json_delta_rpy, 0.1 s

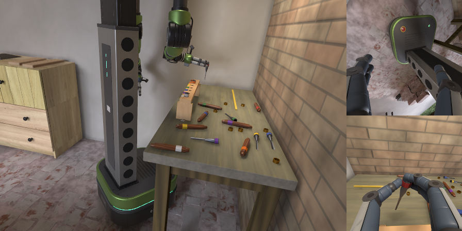R 389 -139 985, 62 -77 -15, -75 -64 16, 7, tips 0 -12 144, 12 8 144, -12 18 147. L 139 287 688, -20 -33 -92, -16 -92 36, 126, tips 0 75 145, 12 -74 147, -12 -74 147. Base. Camera -539 -1061 1181, 56 73 -39, 81 -58 8

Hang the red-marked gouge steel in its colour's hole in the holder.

{"right": {"position": {"x": -7.0, "y": 12.7, "z": 0.2}, "rotation": {"roll": -2.0, "pitch": 1.6, "yaw": 1.0}, "grip": 0.00}, "left": {"position": {"x": -0.1, "y": 0.3, "z": -0.1}}}
